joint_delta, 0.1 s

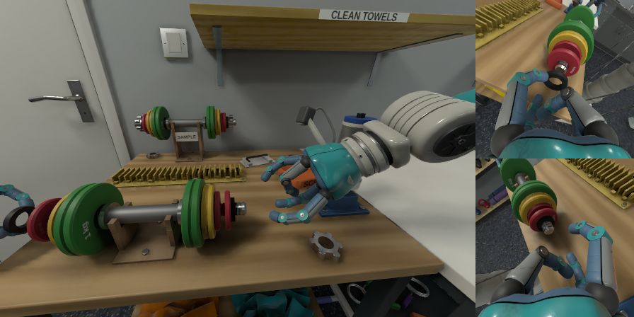R joints 41 71 -64 134 -129 26 -9, 369 -134 87, 35 74 -58, 15 -65 -74, 1, tips 0 24 85, 36 0 123, 0 38 123, -37 0 123. L joints 38 68 -56 83 -30 63 -124, 441 281 62, -1 -91 -41, -37 -38 85, 2, tips 0 -23 85, 22 0 123, 0 -38 123, -21 0 122. Torso joints 425. Base. Head -14 24. Camera 166 -23 252, 89 -22 -40, -25 -97 0

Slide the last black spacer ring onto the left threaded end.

R500500500500500500500501t500500501i500500500m500500500r501500499 L496488504491510510494501t500500500i491500496m500500500r510500496 B500500500
